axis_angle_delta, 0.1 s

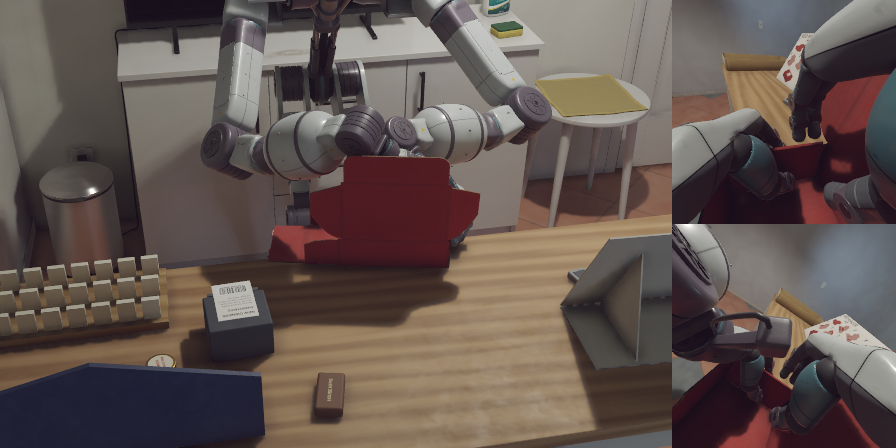R 789 76 891, 8 15 -99, 18 97 16, 52, tips 22 22 153, 30 94 155, 6 94 154. L 773 120 813, 58 -13 -80, -22 -98 0, 17, tips 22 -38 154, 29 -75 155, 6 -75 155. Base. Camera 2344 -413 1902, -83 15 -54, 18 98 0

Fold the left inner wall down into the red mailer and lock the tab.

right position: 0.0 0.0 -0.1; gripper: 5.2; thumb: 0.0 0.0 0.0; index: 0.0 0.0 0.0; middle: 0.0 0.0 0.0
left position: 0.0 0.1 -0.3; rotation: -0.09 0.95 -0.31 0.1; gripper: 0.0; thumb: 0.1 -2.2 -0.7; index: 0.0 1.0 -0.4; middle: 0.0 0.5 -0.3
base: 0.0 0.0 0.0
